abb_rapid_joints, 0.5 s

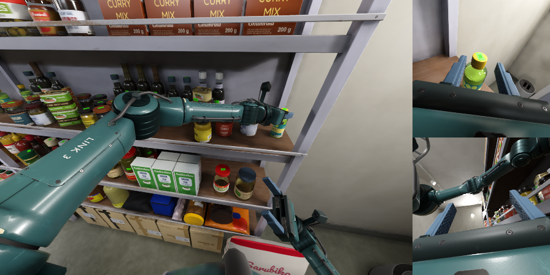R joints -1 25 -23 94 -12 75 -120, 364 -115 1083, 12 65 75, 98 -18 -1, 100. L joints 98 -1 -106 62 27 -12 -98, 657 -191 1210, 65 -73 -22, -74 -67 2, 53. Torso joints 494. Base. Head 10 35. Camera 116 15 1439, 81 14 -57, 17 -98 0
T_ROB_R: MoveAbsJ [-1.3,25.5,-22.8,93.7,-12.3,74.7,-119.6], vmax, fine, tool0;
T_ROB_R: g_MoveTo 100.0;
T_ROB_L: MoveAbsJ [98.0,-0.5,-106.5,62.1,26.9,-11.7,-98.2], vmax, fine, tool0;
T_ROB_L: g_MoveTo 53.1;
Set_torso [493.6];
Set_base [0.0,0.0,0.0];
Set_head [10.0,35.0];

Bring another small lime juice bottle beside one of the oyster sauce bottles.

T_ROB_L: MoveAbsJ [98.2,-4.1,-108.9,54.7,28.9,-6.5,-98.3], vmax, fine, tool0;
Set_base [0.0,0.1,0.0];
